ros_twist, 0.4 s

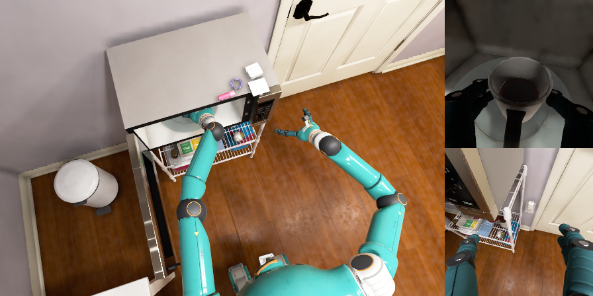R 654 -298 71, 74 15 -66, 27 -96 7, 126, tips 0 -75 146, 12 74 147, -12 74 147. L 854 80 119, 86 17 -49, 19 -98 -1, 71, tips 0 45 146, 12 -42 147, -12 -43 147. Camera 308 122 1198, 28 -9 -96, -31 -95 0

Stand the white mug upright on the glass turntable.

right_twist: {linear: {x: 0.000, y: 0.000, z: 0.000}, angular: {x: 0.00, y: 0.00, z: 0.00}}
right_gripper: {position: 0.126}
right_thumb: {thumb_x: 0.000, thumb_y: 0.000, thumb_z: 0.000}
right_index: {index_x: 0.000, index_y: 0.000, index_z: 0.000}
right_middle: {middle_x: 0.000, middle_y: 0.000, middle_z: 0.000}
left_twist: {linear: {x: 0.001, y: 0.000, z: -0.001}, angular: {x: 0.00, y: 0.00, z: 0.00}}
left_gripper: {position: 0.077}
left_thumb: {thumb_x: 0.000, thumb_y: 0.061, thumb_z: 0.007}
left_index: {index_x: 0.000, index_y: -0.052, index_z: 0.005}
left_middle: {middle_x: 0.000, middle_y: -0.052, middle_z: 0.005}
